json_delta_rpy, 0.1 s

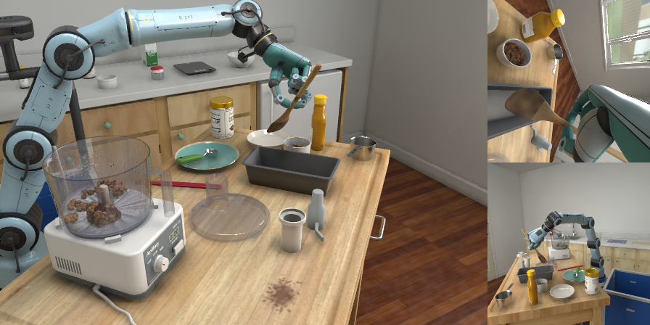R 516 696 228, 63 -28 -73, 21 96 -19, 0, tips 22 43 128, 23 66 129, 8 53 75, -12 52 67, -26 50 61. Camera 1378 110 592, -80 41 -45, 46 89 -1

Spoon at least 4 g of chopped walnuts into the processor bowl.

{"arm": {"position": {"x": -7.2, "y": 20.6, "z": -6.2}, "rotation": {"roll": -0.2, "pitch": -1.3, "yaw": 0.0}}}
